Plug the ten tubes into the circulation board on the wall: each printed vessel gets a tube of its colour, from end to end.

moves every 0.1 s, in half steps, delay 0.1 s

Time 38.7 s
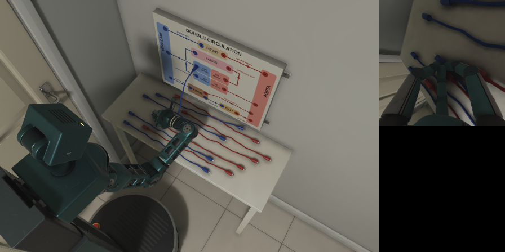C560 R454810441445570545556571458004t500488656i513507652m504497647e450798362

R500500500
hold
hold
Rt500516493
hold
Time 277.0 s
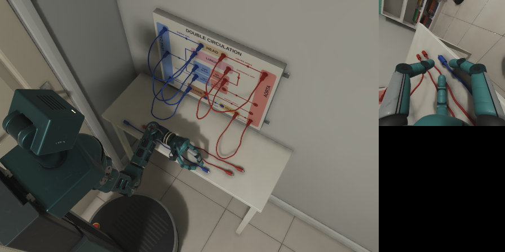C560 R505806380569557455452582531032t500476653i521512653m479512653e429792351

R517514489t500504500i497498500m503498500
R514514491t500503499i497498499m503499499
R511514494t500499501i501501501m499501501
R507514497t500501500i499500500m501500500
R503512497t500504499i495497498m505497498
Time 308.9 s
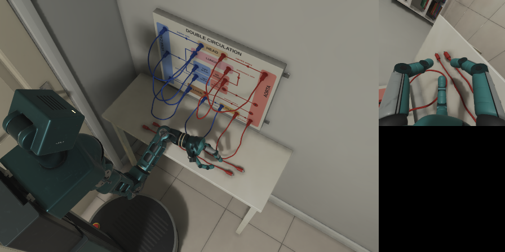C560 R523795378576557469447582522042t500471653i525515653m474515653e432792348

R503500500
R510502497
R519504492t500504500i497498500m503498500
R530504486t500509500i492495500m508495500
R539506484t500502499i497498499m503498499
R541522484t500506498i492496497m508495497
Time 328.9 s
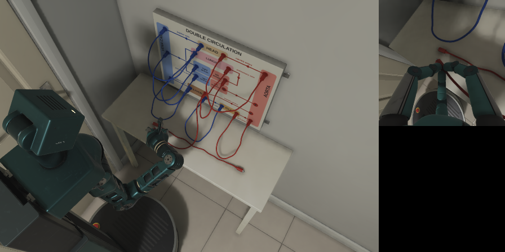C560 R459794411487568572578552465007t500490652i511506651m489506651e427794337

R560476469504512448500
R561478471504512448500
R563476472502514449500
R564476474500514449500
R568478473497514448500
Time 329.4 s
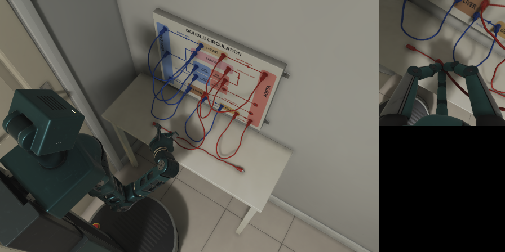C560 R476787403527561574589513457007t500490652i511506651m489506651e426794336

R568478473497514448500
R569478474494514448500
R568480476491514448500
R566480477488514450500
R565480478487516452500
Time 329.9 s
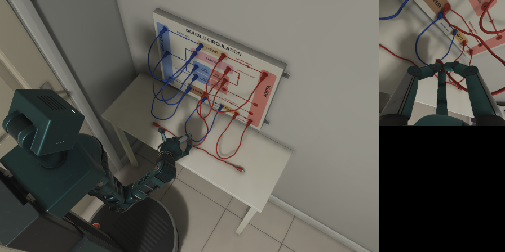C560 R497780396564540565577465446007t500490652i511506651m489506651e425794335

R562480481485516450500
R557480482484516451500
R556480483482516453500
R554480484479516452500
R548482487478516454500
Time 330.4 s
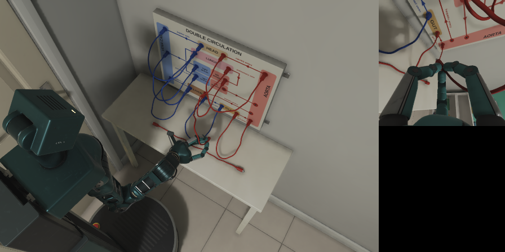C560 R513775390584518552548432445007t500490652i511506651m489506651e424794335

R544480487479516455500
R541480487479516455500
R537480488478516454500
R532478489478516454500
R531478490479516455500
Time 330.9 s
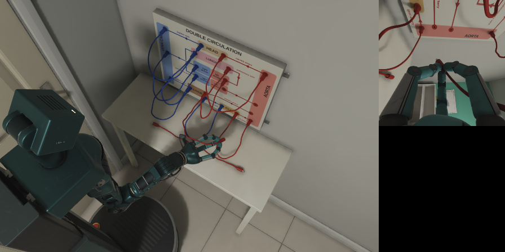C560 R525769386592488538506410458007t500490652i511506651m489506651e422794334

R528480490479514455500
R526482491476514455500
R522484492476514455500
R519484495476514455500
R516486495476512455500
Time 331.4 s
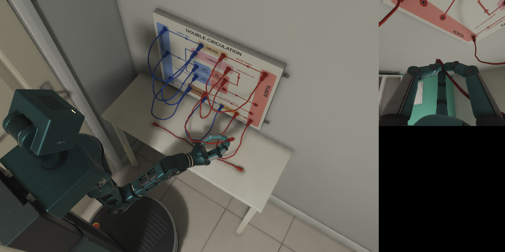C560 R533762384583455532459411482007t500490652i511506651m489506651e422794334

R515488496475510453500
R513488497473506455500
R512488496475504456500
R509490495478500461500
R507492497479498465500
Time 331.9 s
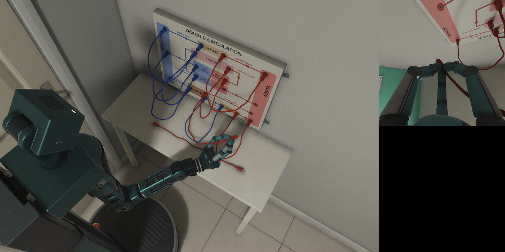C560 R536758383561433541425434504007t500490652i511506651m489506651e427794336

R506490495481498467500
R507494497475496466500
R512496498468492464500
R514500501461490465500
R515502503458492467500
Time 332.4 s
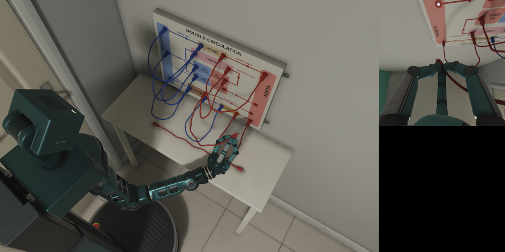C560 R537757383536429561408464513007t500490652i511506651m489506651e437792337

R519504505456492471500
R520506509454492475500
R524512514451492481500
R525518521449490485500
R527524530450488489500
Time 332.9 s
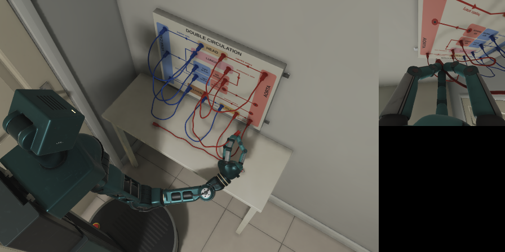C560 R542759386517451586401491514006t500490652i511506651m489506651e449790336

R527530537450488492500
R528538547449488498500
R529542558452488501500
R532538562464492503500
R531528560478496502500
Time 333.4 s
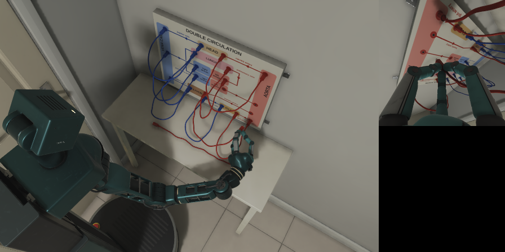C560 R550770399503497600400501503006t500490652i511506651m489506651e466781338

R526518548
R522508536
R512502518
hold
hold
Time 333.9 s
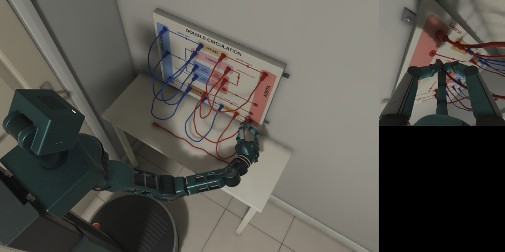C560 R555774409502503600400500502006t500490652i511506651m489506651e471778342

R500500500
R503500503
R508502509502494499500
R514502517503488497500
R518500519503488497500
R515500519502492499500
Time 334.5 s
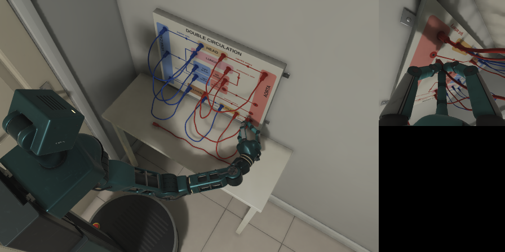C560 R557774411498502600400501498006t500490652i511506651m489506651e475775343

R510500515
R506498513
R504498512
R506500511
R506500511
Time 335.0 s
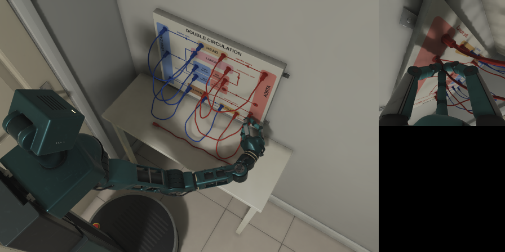C560 R559774415494501600400502494006t500490652i511506651m489506651e480771345

R507500512
R507502515
R505502516
R505502519
R508500522
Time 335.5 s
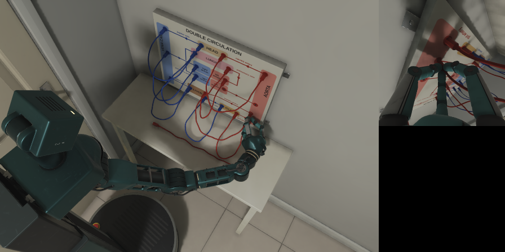C560 R560774416494501600400501494006t500491652i511506650m489506650e481769345

R509500524
R510502525
R510502525
R510502525
hold
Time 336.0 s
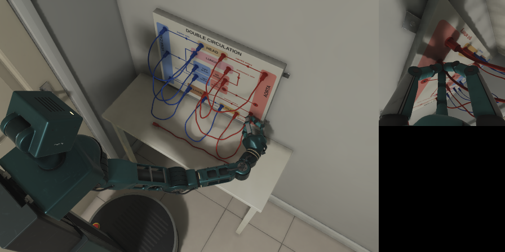C560 R561774417494501600400501494006t500492651i512507650m489506650e483767346

R509502524
R504500517
R499500508
R497500503
R494498499
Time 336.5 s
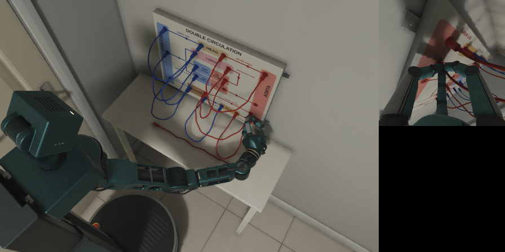C560 R561774417494502600400502494006t500492651i511507650m489506650e482768346

R494498499
hold
R500500500
hold
hold
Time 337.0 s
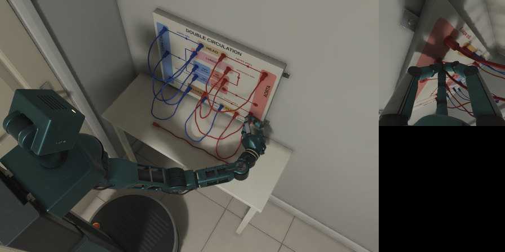C560 R560774417494501600400501494006t500491651i511506651m489506651e481769346

R500500500
hold
R500500500t500502499i498499499m502499499
Rt500499500i501500500m499500500
R501500502
Rt500498500i502501500m498501500
R502500499t500498500i502501500m498501500
R502500496t500496500i503502500m497502500
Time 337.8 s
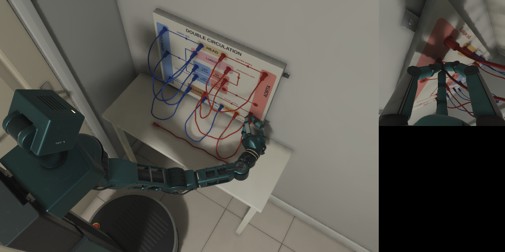C560 R560774417494501600400502494009t500489652i512507651m488507651e481769346

R508500488t500490500i507504501m493504501
R512498477m494503501
R513498459t500493500i503502501m496502501
R511500437t500497501
R506500418503500500500i500500501
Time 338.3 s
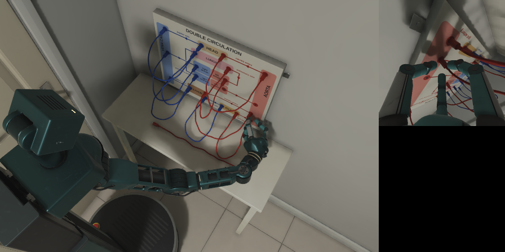C560 R563774412495502600400502495026t500479652i519511652m482511652e483768343

R500498405510504502500m499500501
R489496404523512507500
R479494411537518511500
R475494422547524513500
R475492428554526516500
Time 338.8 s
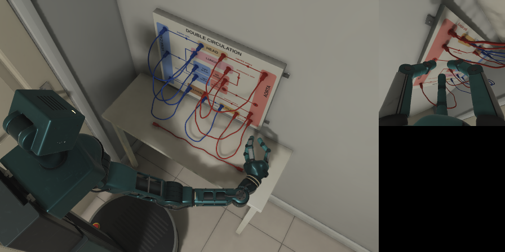C560 R562772388503486599400497503028t500478653i519511653m481511653e477774333

R471494433552524517500
R471496439552524517500
R469496446552524520500
R467498452552524522500
R467498457550524524500
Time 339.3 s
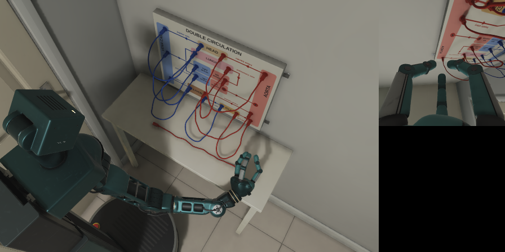C560 R555770369530445578405475520028t500478653i519511653m481511653e456787332

R470500460549522525500
R474498467546522527500
R477496475544522532500
R479496481541518534500
R480498488536514535500
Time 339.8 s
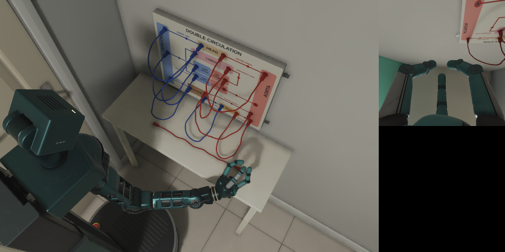C560 R548769358560430540420444521028t500478653i519511653m481511653e434793335

R482498491536512538500
R483500495536508541500
R483504501538504541500
R482506507541502541500
R482508510541498541500
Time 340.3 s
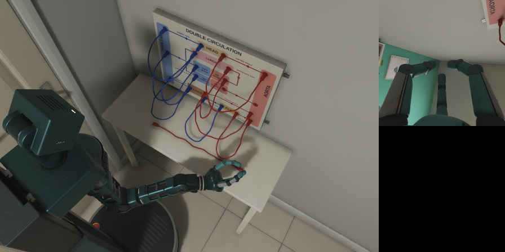C560 R544769356584448512447415503028t500478653i519511653m481511653e422794334

R480508514541496541500
R477512516541496541500
R475514517541496541500
R473516517541494541500
R470518520542492543500
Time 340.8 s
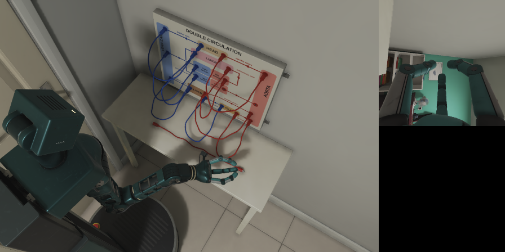C560 R537774360599485500486408462028t500478653i519511653m481511653e422794334

R465518521541492541500
R462520523541494541500
R459522526542494543500
R455524527541494544500
R453524528540492542500
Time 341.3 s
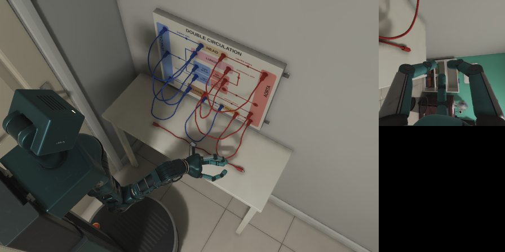C560 R527780366597523508522432430028t500478653i519511653m481511653e424794335

R451524529538492544500
R450522530537494545500
R447520533538496547500
R442518534536496548500
R438516535535494549500
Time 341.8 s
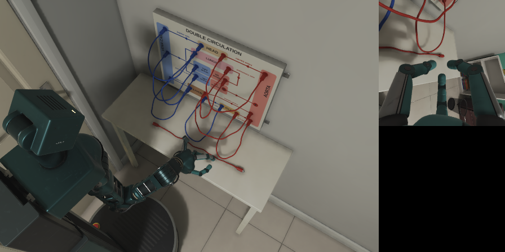C560 R512787375579555527546475415028t500478653i519511653m481511653e426794335

R438516538533494550500
R439516539530496550500
R440516541529496551500
R442516542527494553500
R444516545526494554500
